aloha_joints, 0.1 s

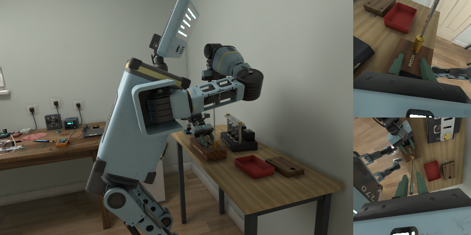R joints 121 6 -63 101 104 -116 -164, 366 14 344, -1 0 -100, 100 -10 -1, 22. L joints 90 57 -98 131 -119 25 0, 362 62 71, 16 -79 -59, -98 -20 0, 45. Torso joints 426. Base. Camera -84 -1029 506, 23 95 -23, 97 -25 -6
[1.570, 0.989, -1.706, 2.293, -2.083, 0.434, 0.000, 0.41, 2.116, 0.104, -1.093, 1.771, 1.812, -2.019, -2.860, 0.20, 0.426, 0.000, 0.000, 0.000]

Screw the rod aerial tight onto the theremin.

[1.572, 0.985, -1.705, 2.290, -2.089, 0.450, 0.006, 0.41, 2.131, 0.107, -1.103, 1.763, 1.823, -2.010, -2.866, 0.03, 0.424, 0.000, 0.000, 0.000]
